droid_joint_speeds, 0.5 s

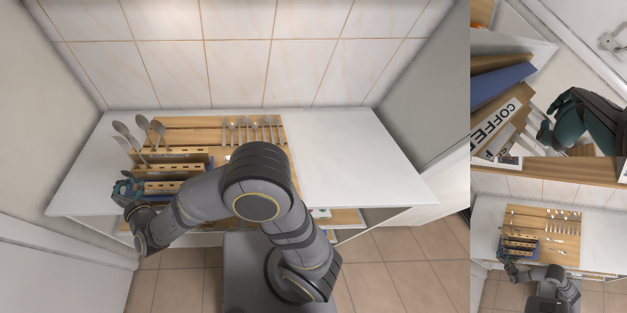R joints -50 26 32 121 44 -66 -122, 302 453 115, 99 5 -10, -5 100 -2, 6, tips 14 26 90, 15 52 92, 6 37 62. Torso joints 451. Base. Head -2 53. Camera 13 157 595, 60 -2 -80, -3 -100 0

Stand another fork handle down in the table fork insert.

[0.00, -0.26, 0.12, 0.16, 0.21, 0.08, 0.04, 0.91, 0.000, -0.002, 0.000, 0.000, 0.002, 0.000, 0.000, 0.000, 0.000, 0.000, 0.000, 0.000, 0.000, 0.00, 0.00]
